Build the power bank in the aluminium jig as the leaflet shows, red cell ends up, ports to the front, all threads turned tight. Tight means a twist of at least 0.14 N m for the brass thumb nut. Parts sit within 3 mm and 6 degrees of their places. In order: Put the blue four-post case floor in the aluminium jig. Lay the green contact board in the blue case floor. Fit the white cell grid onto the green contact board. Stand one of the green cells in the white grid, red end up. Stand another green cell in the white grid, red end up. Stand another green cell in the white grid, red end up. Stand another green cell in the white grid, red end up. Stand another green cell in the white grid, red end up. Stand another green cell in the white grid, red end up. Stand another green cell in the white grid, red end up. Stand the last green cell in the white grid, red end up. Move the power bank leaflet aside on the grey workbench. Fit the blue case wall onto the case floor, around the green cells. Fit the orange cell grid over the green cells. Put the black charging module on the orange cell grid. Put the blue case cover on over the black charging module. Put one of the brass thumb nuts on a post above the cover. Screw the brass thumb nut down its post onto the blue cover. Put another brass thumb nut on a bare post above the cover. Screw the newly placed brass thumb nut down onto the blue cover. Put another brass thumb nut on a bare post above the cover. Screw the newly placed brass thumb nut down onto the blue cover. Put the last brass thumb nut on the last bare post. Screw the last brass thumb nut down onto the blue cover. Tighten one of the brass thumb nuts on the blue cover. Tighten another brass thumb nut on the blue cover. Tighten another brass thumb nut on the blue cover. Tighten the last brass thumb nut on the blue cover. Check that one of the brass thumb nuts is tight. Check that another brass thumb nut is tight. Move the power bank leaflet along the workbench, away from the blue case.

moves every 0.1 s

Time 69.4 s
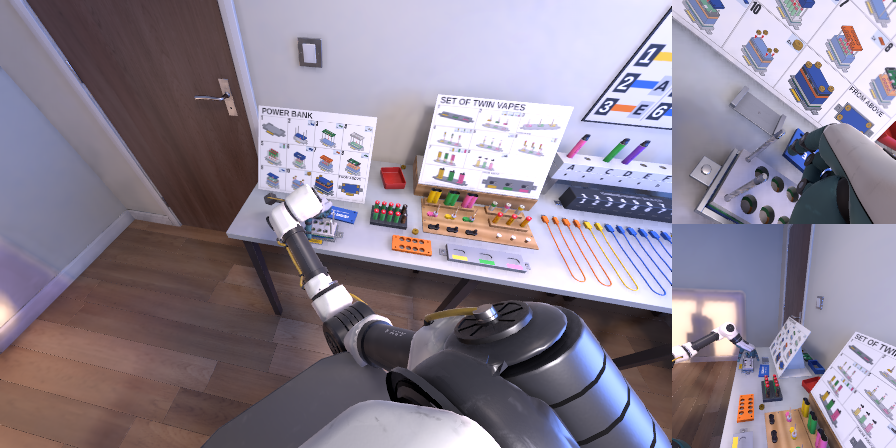C549 R483652384500600501520499598071t515488623i516606624m506543576r490541563l479539559e509625289 E468547

Rr500500502
R501490499t499516501i499482501r500499502
R502475500500500499500i499482502
R509461502500499498500t500514501i500485501
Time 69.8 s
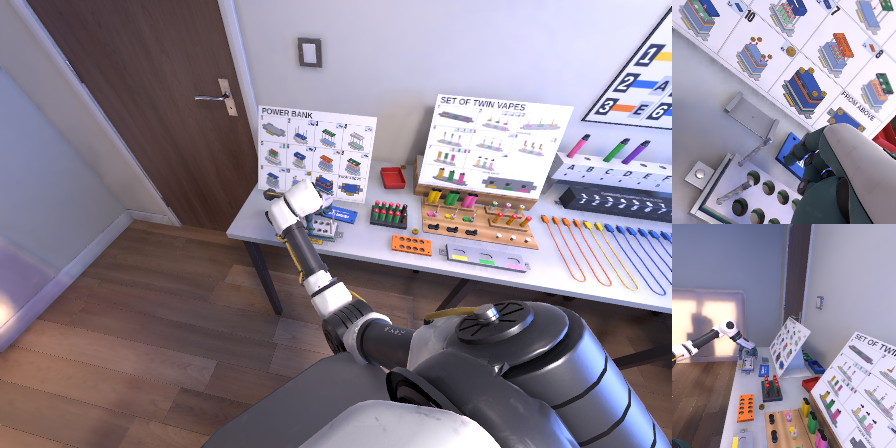C549 R484648384500600501520499598053t515500625i515591625m506544574r490540565l478539559e509624290 E468547

R520454504500497497500t500512500i500488500
R533460507499495495500t500513500i500489500
R543471510499493494500t500513500i500489500
R550484511499492493500t500511500i500488500
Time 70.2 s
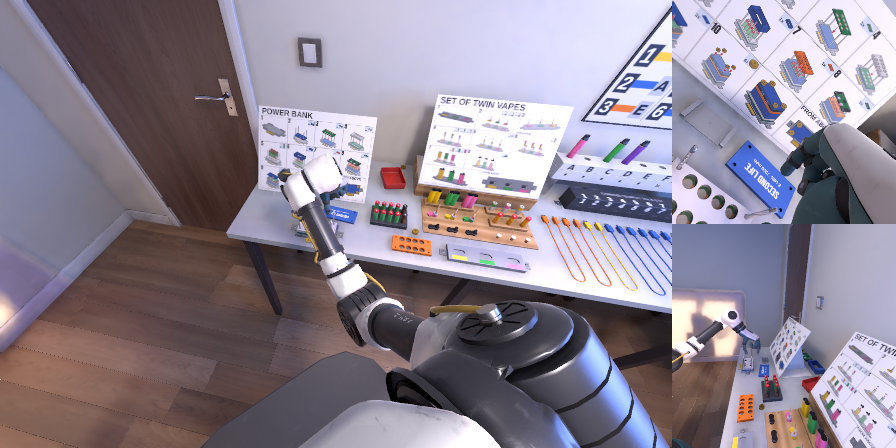C549 R499632388508600500512499599029t515516625i515577626m506544574r490540566l478539559e516622298 E468547

R553492511499492492500t500509500i500488500
R553497511499492492500t500509500i500494500
R553498512500492492500t500505500i500497500
R552502511500492492500t501504499i501493499m500500499
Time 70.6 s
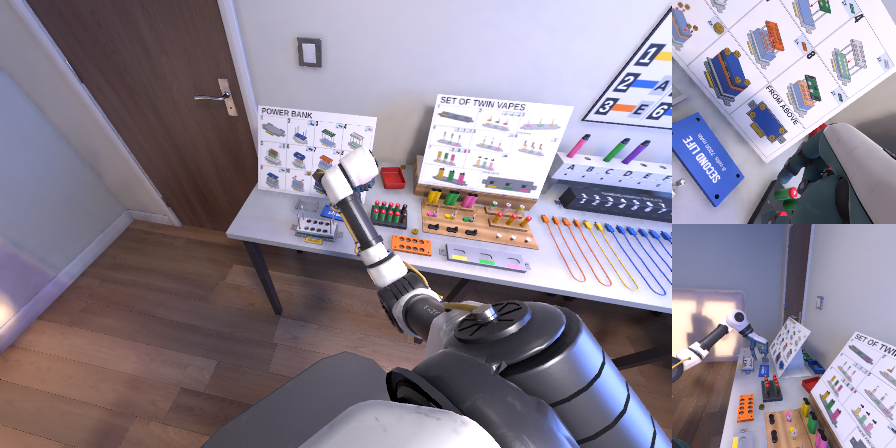C549 R521631394519598501500499600016t515525625i515568626m506544574r490540566l478539559e537621303 E468547

R550509510500492493500t500503500i500497500m501500500
R540518508500494494500t500506498i500493498m500500499
R523525504500496496500t500501500i499501500m500500501
R508522501
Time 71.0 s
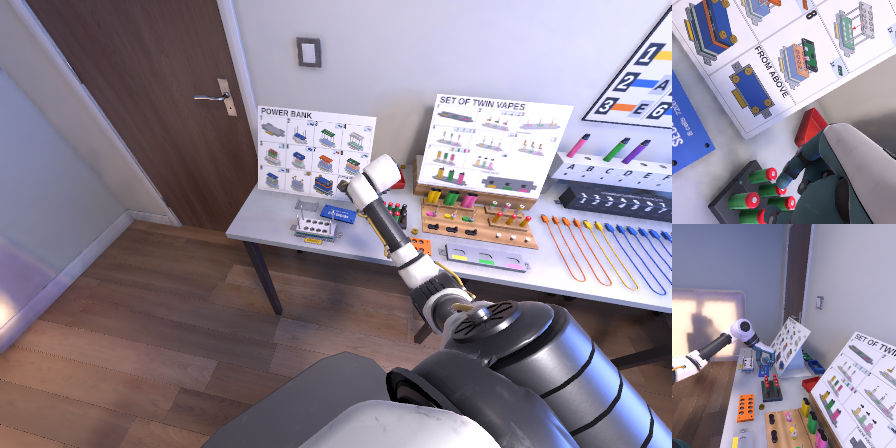C549 R534638397525597502492500600009t515530623i516563624m506544574r490540566l478539559e553619303 E468547

Rt500498501
R500501499
Ri500501500
hold
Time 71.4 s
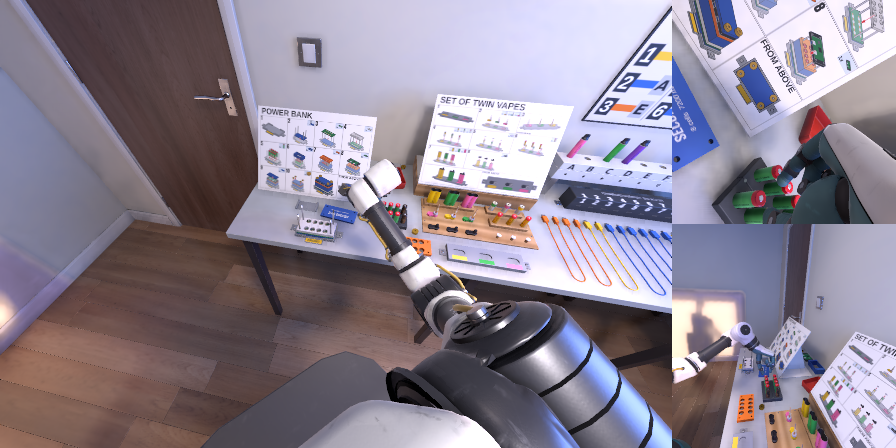C549 R536642397526597502492500600012t515528624i515565625m506544575r490540566l478539559e554620301 E468547

hold
R499498499
hold
hold
R499506498
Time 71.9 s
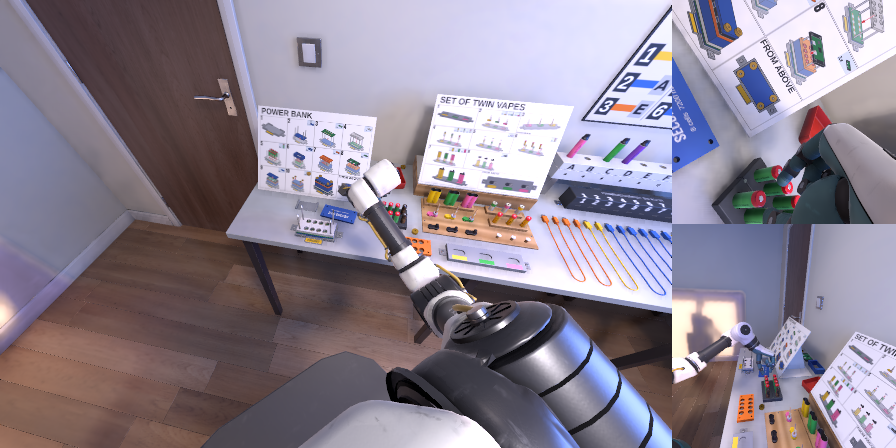C549 R535642397526597502492500600012t515528624i515566625m506544575r490540566l478539559e554620302 E468547

R499513498
R499517498
R500514499
R500508499
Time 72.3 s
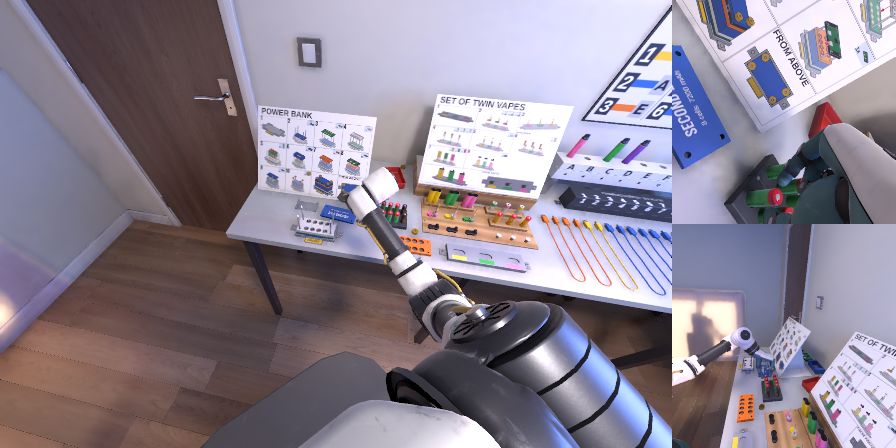C549 R535647397526597502492500600012t515528624i515566625m506544575r490540566l478539559e553621299 E468547

hold
R499499498
Rt500505500i500496500
hold
